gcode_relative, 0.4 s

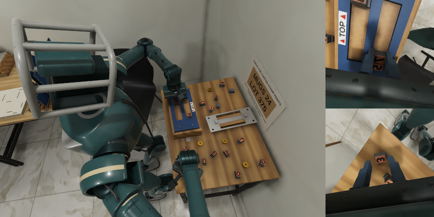R 273 -217 51, -7 -8 -99, -72 69 -1, 37. L 327 152 86, -1 -10 -99, -100 9 0, 23. Base. Camera 246 -364 856, 0 55 -84, 97 -22 -14

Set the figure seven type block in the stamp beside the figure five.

T1 G91 G1 X0.7 Y1.1 Z-4.1
T2 G91 G1 X0.2 Y0.7 Z-1.5 A0.0 B0.0 C0.0 S13.9
